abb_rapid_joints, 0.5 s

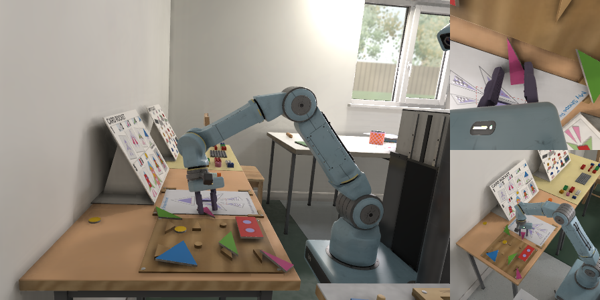R joints -5 33 -5 89 -3 83 25, 572 64 13, -18 29 -94, 86 52 0, 37. Torso joints 253. Base. Camera 571 870 349, -7 -98 -19, -100 6 6
MoveAbsJ [-4.5,32.5,-5.4,89.3,-3.2,83.3,25.3], vmax, fine, tool0;
g_MoveTo 36.7;
Set_torso [252.7];
Set_base [0.0,0.0,0.0];

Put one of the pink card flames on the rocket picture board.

MoveAbsJ [-4.5,32.6,-5.4,89.4,-3.1,83.2,25.3], vmax, fine, tool0;
g_MoveTo 19.5;
Set_base [0.1,0.0,0.0];
